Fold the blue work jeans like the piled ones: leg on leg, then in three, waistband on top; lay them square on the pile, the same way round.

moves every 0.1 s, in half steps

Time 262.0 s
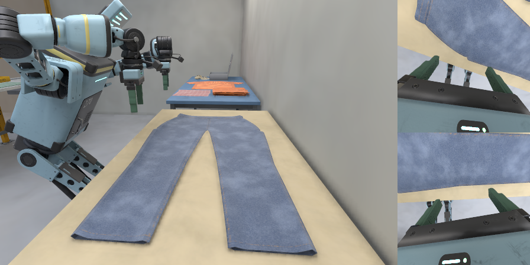C520 R445546444500600501507501400110e380488404 L456546553499600500508500400110e427512621

hold
B501499500
B503495498
B507491496
B511486495
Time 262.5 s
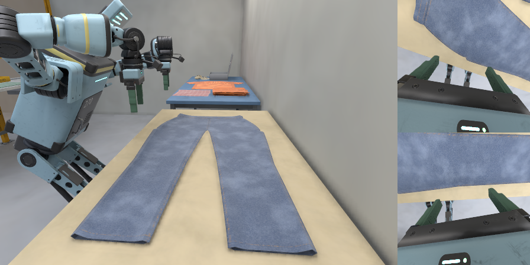C520 R446546442500600500506500400110e380488402 L457546551500600500507500400110e429512618

B514481493
B516477492
B519473490
B521470489
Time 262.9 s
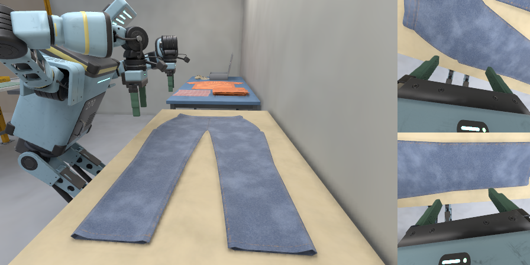C520 R451546430500600500504500400110e385488392 L465546539500600500505500400110e438512607

B523468488
B525466487
B526464486
B527462486
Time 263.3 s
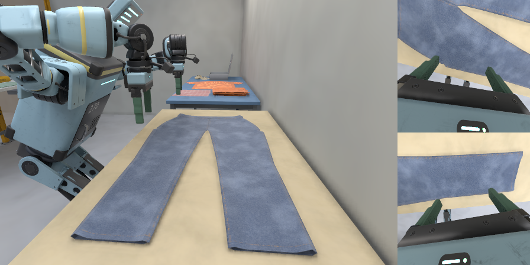C520 R459546411500600501500501400110e391488376 L477546520499600500501500400110e452512589

B527462486
B527462486
B527463486
B526465487
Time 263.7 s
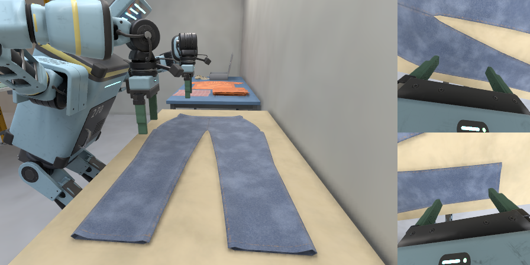C520 R467546390500600501496501400110e397488358 L489546498499600500497500400110e468512568

B524467488
B522469488
B520472489
B518475491
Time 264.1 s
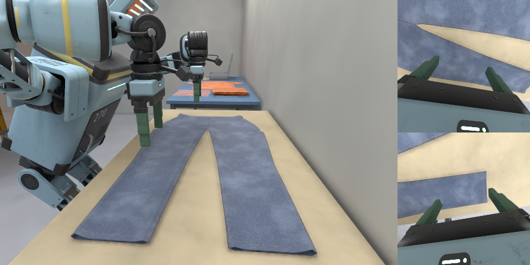C520 R472546373500600501492501400110e401488343 L499546480499600500493500400110e479512551

B515479493
B512484494
B508488495
B505493497
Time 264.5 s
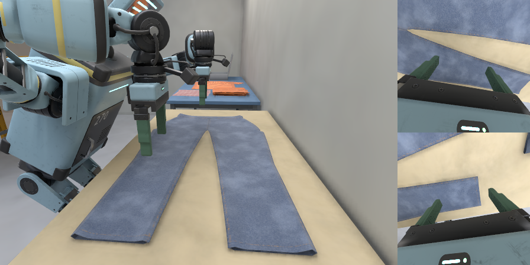C520 R475546363500600501490501401110e403488334 L503546469499600500491500400110e486512541

hold
hold
hold
hold
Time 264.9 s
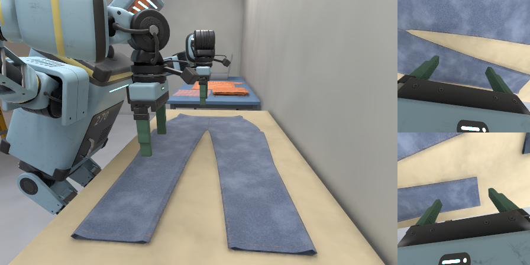C520 R475546363500600501490501401110e403488334 L504546469499600500491500400110e486512540

hold
hold
hold
R502500500 L501500504
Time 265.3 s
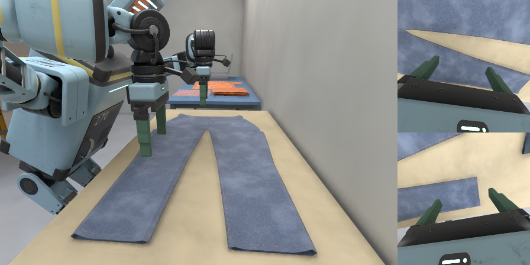C520 R475546362500600501490501401110e403488334 L504546469499600500491500400110e486512540

R514500498500500498500 L511500524500498498500e493482525
R529502498500500496496 L525502545500496496496e486468545
R539504497499500496500 L533502561500496496500e485480557
R543504495499502496500 L536504569500496496500
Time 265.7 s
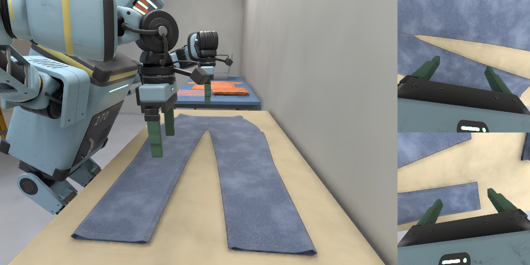C520 R481547362502600500490500401106e407486335 L509546479502600500493500400106e484508548

R547506494499502494500 L539506573500496496500
R549508494499500494495 L541508576501494494495
R553508495499500494500 L542510580501494494500
R555510495501500494496 L544512582501494492496
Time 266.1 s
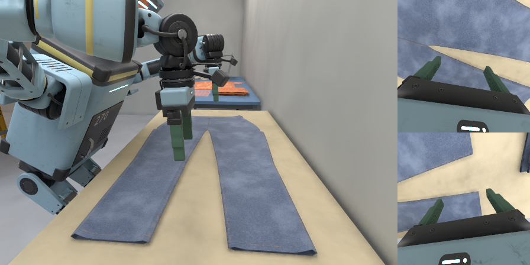C520 R492548360506600499489500401097e414484338 L518548496506600501498501400097e481510560

R557514495501500492500 L546514584501492492500
R557516493499502492497 L546516586501492492497
R557516493499502492500 L548518587501492492500
R559518493499500492497 L548518587501492492497e476508545
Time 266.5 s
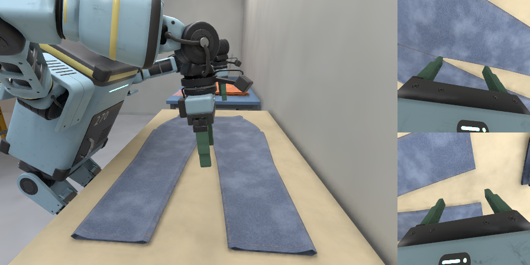C520 R505552359511599499488501401091e423485342 L528552514512599501503501400091e477514571

R559522493499500492500 L548522585501492492500
R559524493499502490496 L548524585501492492496
R559526493499502490500 L546528580501492492500
R559528493499500492496 L545526578499492492496
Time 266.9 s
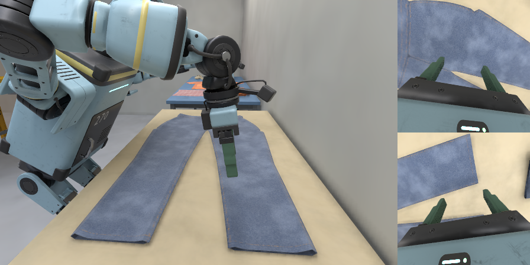C520 R517557357518598498487500401083e432487345 L538557532517598503509501400083e472517579

R557528493499500492500 L545528576501492490500
R555530495499502490497 L545530574501492490497
R555530495497502490500 L542530568501492490500
R555530495497500490496e535538506 L540532563501492492496
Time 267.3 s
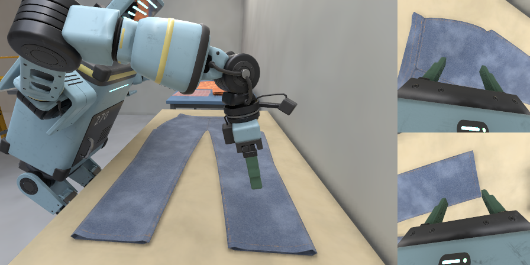C520 R530564355524597496487500401076e441491349 L547564548524597504516501401076e469521584

R553530495499500492500 L539532559501492492500
R547534492499502492500 L537532555501492492500
R547532496499502492500 L534530551501492492500
R545532497499500492497e527540507 L532532548501494492497
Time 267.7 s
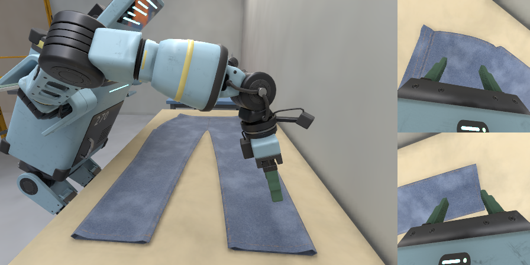C520 R540571354529596496486500401073e448499351 L555571559528596506521500402073e469524585

R543534497501500494500 L531536542501494492500
R539540493501500494500 L530538538501494494500
R539540497499500494500 L528540534500496496500
R534540498499500494500e521542511 L526540533501496494500
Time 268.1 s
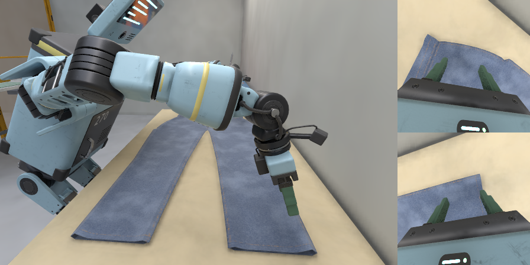C520 R548579353533594495486500401073e455507354 L561579568532595508525500403073e470528584

R531540498e519546510 L523540529503496494500
R527540495500500496497 L519538525502496496497e507510491
R527536497499500494500 L518538518500496496500
R525534497 L516534518500496496500
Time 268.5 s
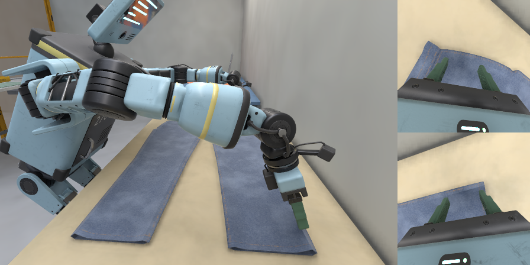C520 R554587352536593495486500401070e459516357 L565588573534593510528500404070e471531582

R520532500 L514532516
R518528500500500496500 L512526514500498496500
R512516499e504522502 L507516507
hold
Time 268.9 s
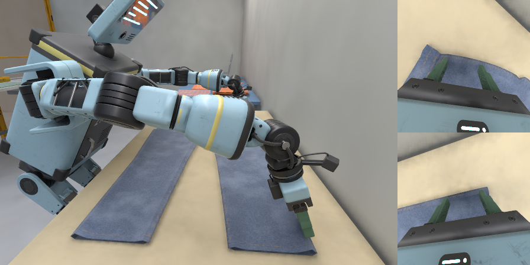C520 R557592352537593495486500401070e462522360 L568592575536593511529500404070e472534580

hold
hold
R500506500 L500506500
R500512502 L500512500
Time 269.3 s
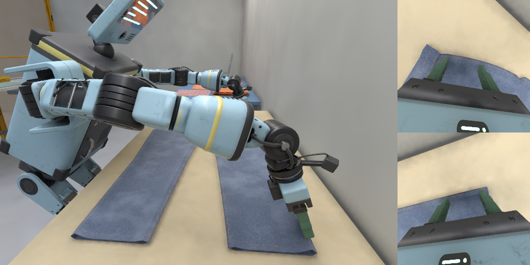C520 R557593352537593495486500401070e462522360 L567593575536593511529500404070e472534580

R500516502 L500516500
R500516502 L500516500
R500518502e500518498 L500518500
R500518502e502520498 L500518500
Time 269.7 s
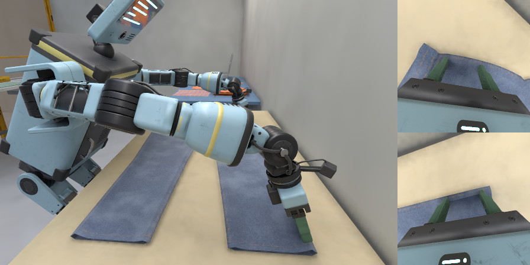C520 R557597353537593495486500401070e462525360 L567597575536593511529500404070e472536580

R500516500e502514500 L500516500
R500512502e502510500 L500512500
hold
R500502500 L500502500502498500500
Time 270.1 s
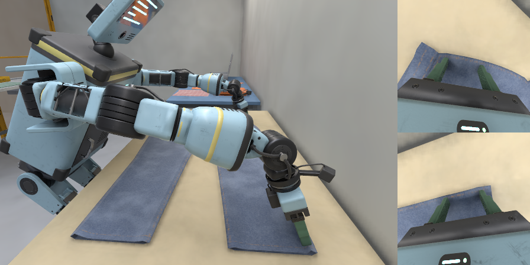C520 R557598353537593495486500401070e462527360 L567599575536593511529500404070e472537580

hold
L500500498500500502500
hold
hold
R500504500 L500504500
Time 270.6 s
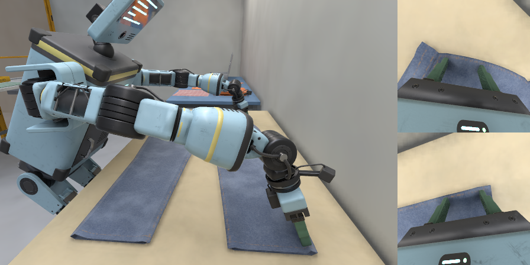C520 R557599353537593495486500401070e462527360 L567599575535593511529500404070e473537579

R500506500 L500506500500500498500
R498508500 L500508500
R498510500500500502500 L498510500
hold
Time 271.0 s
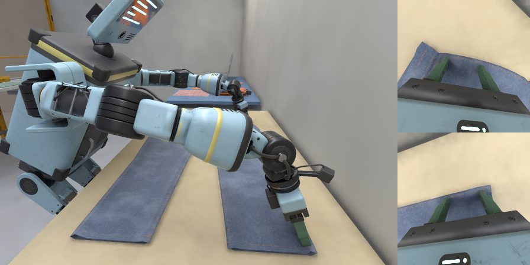C520 R557599353537593494486500401070e462527360 L567599575537592511529500404070e472537580

hold
hold
R500508504502500500490 L500510496498500502490
R501508510502500500490 L503510492498500502490
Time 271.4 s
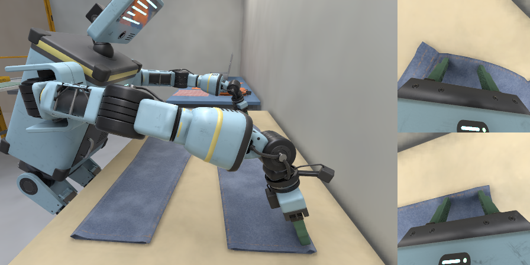C520 R557599353537593494486500401065e462527360 L567599575537592511529500404068e472537580

R501510512500500502490 L503510488500502502490
R501510512500500502490 L503510488500502500490
R501508512e498510498 L503510488500500500500
R501508510502500500490 L503510490500500502490
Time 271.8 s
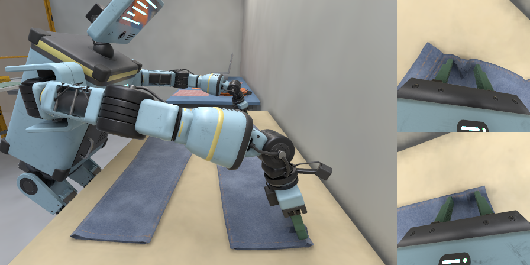C520 R557599355537593494486499401050e463528360 L568599573537592511529500404050e473537579

R501508510502500500490 L503510488498500502490
R503508508500500502493 L503510492498500502493
R503510510 L503510490500500500500
R501510508502500500493e498510498 L503510492500500500493
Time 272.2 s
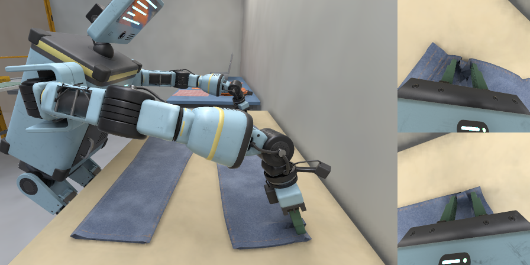C520 R557599357537593494486499401028e463528361 L568599571537592511529500404028e474537578

R501508508e499512496 L503510492
R501510506500500502493 L503510494500500502492
R501510508 L503510492
R501508506500498502493 L503510494500500500493
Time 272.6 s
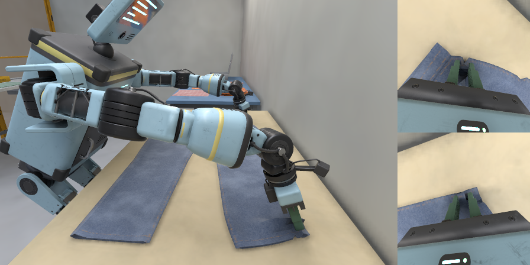C520 R557599358537593494486499401015e463529360 L569599570536592511529500404015e474537577

R501510506 L503510494
R500510504502500500495 L502510496500500502493
R499510506
Re500512498 L502510496
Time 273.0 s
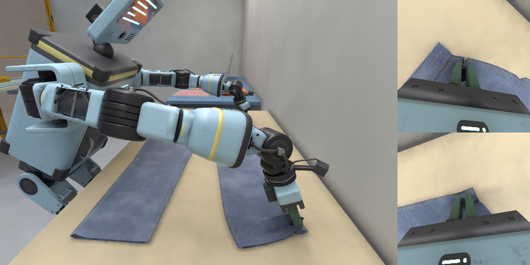C520 R557599359538593495486500401009e463529360 L569599569536593511529500404011e475537576

hold
L500510498500500500494
L500510498
hold
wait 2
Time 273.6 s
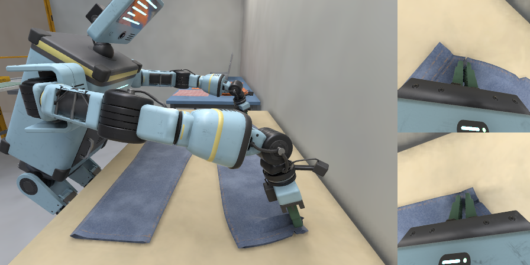C520 R557599359538593495486500401009e462530360 L569599569537592511529500404005e475537576

L500510498498500502490
hold
hold
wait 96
R500494502 L500496500500500500500
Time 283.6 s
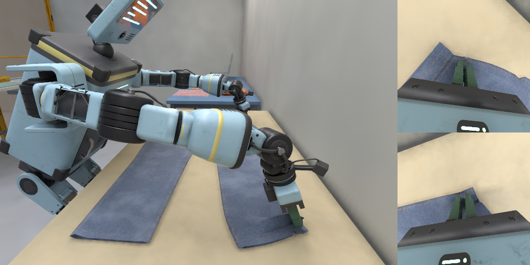C520 R557599359538593495486500401009e462530360 L569599569536593511529500404005e475537576

R498478502500500500500 L498482500500502498500
R496462501500500498495 L494468501
R490454501499498496500 L490458501500502496500
R486450500 L488454502502504496500
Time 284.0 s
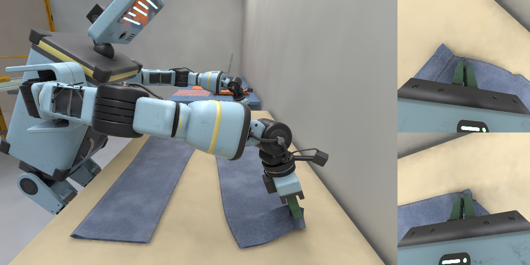C520 R556592359539592495487500401006e460525357 L568593569538592510528499404004e473534580

R484448502500500498500 L488452502502504496500
R484446502500500496500 L484452502500504496500
R480446502 L481450504500504496500
R476446501499498496500 L479452503500504496500
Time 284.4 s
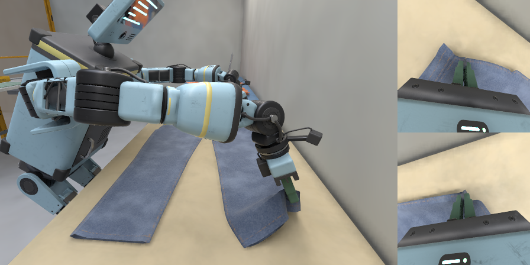C520 R553582360541591495487500401006e455518351 L565584569541591510525500403004e468530585

R474446499499498496500 L477452503500504496500
R470448500499498496500 L473454505502506496500
R468450500499498494500 L471456504503508494500
R464452502499498494500 L467460504501510494500
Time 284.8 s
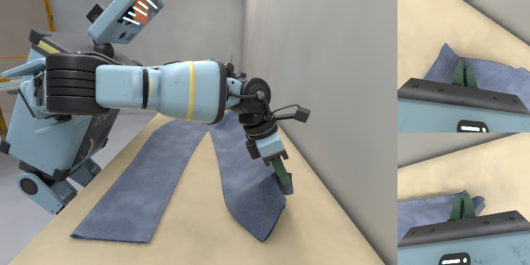C520 R547569361545589495489500401006e448512345 L559573570545589509520500402004e463527592

R460454501499500494500e458486469 L465460506501510494500
R456456501499500494500e456490468 L463462505501510494500
R454458500501498494500e455490470 L461466505501508494500
R451462502500498496500e455492472 L459468505501508494500
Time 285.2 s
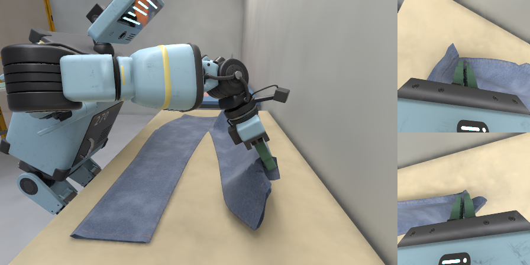C520 R537560361550587495490500401006e438509338 L551565570550587506513499401004e455525599

R453466502499498496500 L459470505501508494500
R455470503499498496500 L461476505500508496500
R457474503499498496500 L465480506502506496500
R462478501 L469482504502506496500
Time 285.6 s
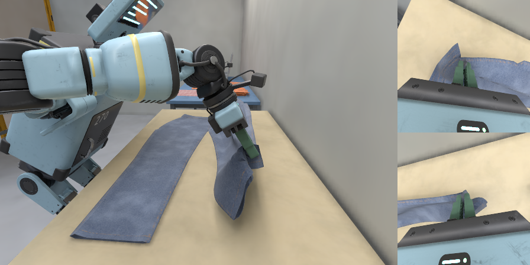C520 R528553362553585495491500400006e429508333 L543559571553585504508500400004e446525604

R466484500500500498500 L473486505500506496500
R480490500500500498500 L483492504
hold
hold
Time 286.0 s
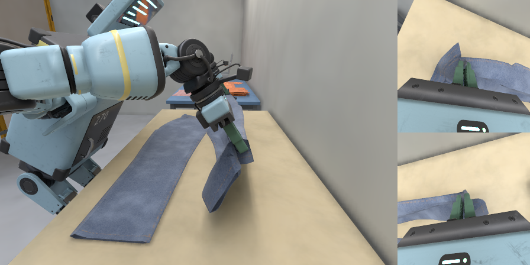C520 R523551363554584496491500400006e425508332 L539557571555583502505500400004e443525606

hold
hold
hold
B498500500
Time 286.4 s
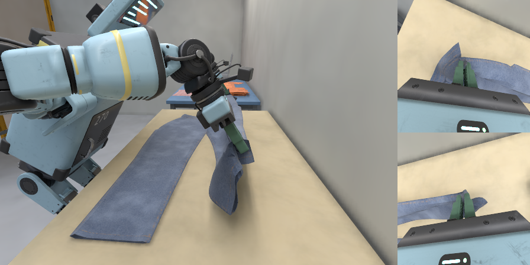C520 R523551363554584496491500400006e425508332 L539557571555584502505500400004e443525606

B489500500
B475500500
B460500500
B449500500
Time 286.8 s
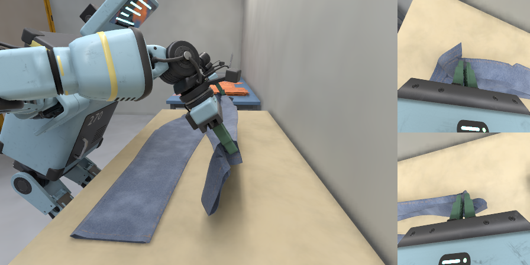C520 R515552363553584496491500400006e415508333 L530558572554584502505500400004e433525607

B442500500
B441500500
B443500500
B450500500
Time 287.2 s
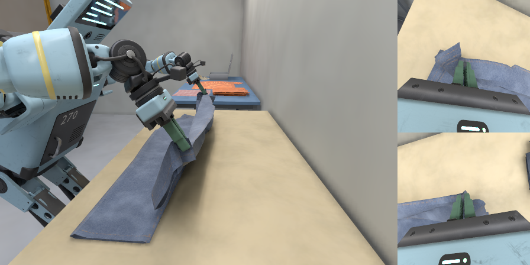C520 R488551366554584496491500400006e390508335 L504557575555583502505500400004e408525609

B460500500
B473500501
B487500501
hold
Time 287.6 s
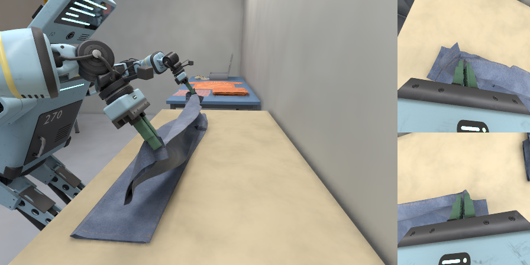C520 R475550367554584496491500400006e377508336 L491557576555583502505500400004e395525610

hold
hold
hold
hold
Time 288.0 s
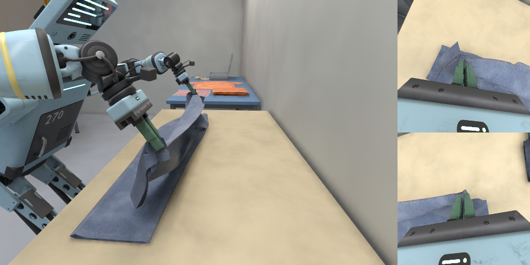C520 R477551367554584496491500400006e378508336 L492558576555584503505500400004e396525610

hold
hold
R500500500 L500500500
hold
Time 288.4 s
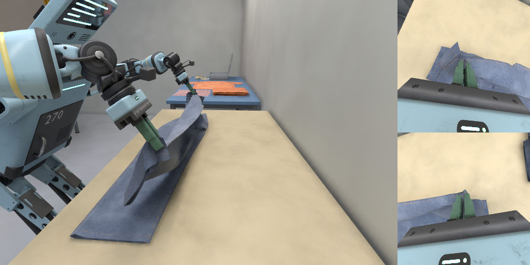C520 R476551367554584496491500400006e378508336 L492558576555584503505500400004e395525610

hold
hold
hold
hold
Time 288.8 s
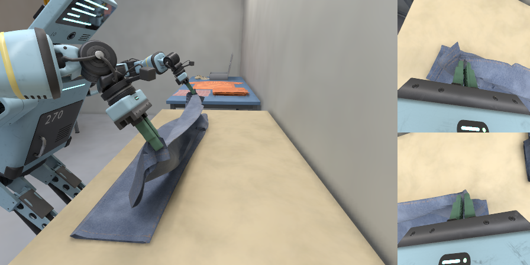C520 R476551367554584496491500400006e378508336 L492558576555584503505500400004e395525610

hold
hold
hold
hold
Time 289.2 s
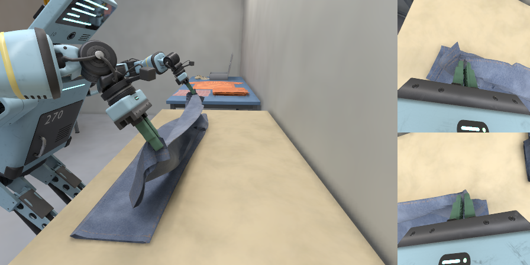C520 R476551367554584496491500400006e378508336 L492558576555584502505500400004e395525610

hold
hold
hold
hold
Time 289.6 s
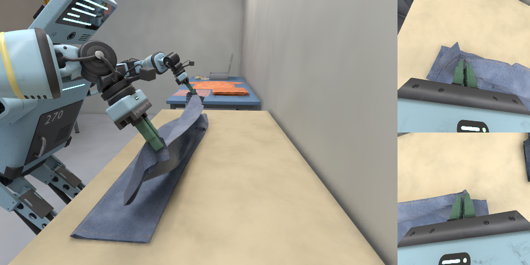C520 R476551367554584496491500400006e378508336 L492558576555584502505500400004e395525610

hold
hold
hold
hold
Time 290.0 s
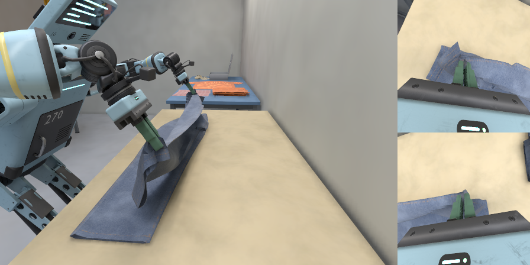C520 R476551367554584496491500400006e378508336 L492558576555584503505500400004e395525610

hold
hold
hold
hold
